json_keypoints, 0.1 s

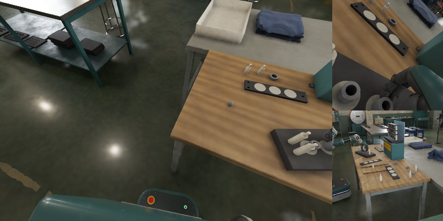R 372 -506 55, -2 1 -100, 100 1 -2, 22, tips 15 26 124, 24 64 125, 7 62 125, -10 42 56, -22 41 51. Base. Camera 120 7 503, 54 10 -83, 17 -99 0
{"arm": {"points": [374.6, -506.3, 174.5, 350.8, -505.7, 55.0, 393.3, -505.4, 54.1], "thumb": [15.1, 25.5, 124.2], "index": [23.9, 64.1, 125.2], "middle": [6.6, 62.0, 125.0], "ring": [-10.1, 42.4, 56.1], "little": [-21.6, 41.2, 50.8]}, "base": [0.0, 0.0, 0.000]}

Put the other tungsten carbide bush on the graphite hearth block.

{"arm": {"points": [374.9, -506.4, 176.8, 348.9, -505.9, 57.4, 395.6, -505.6, 56.3], "thumb": [15.2, 23.9, 124.3], "index": [23.9, 67.1, 125.2], "middle": [6.6, 64.9, 125.0], "ring": [-10.2, 42.6, 55.8], "little": [-20.9, 40.4, 51.5]}}
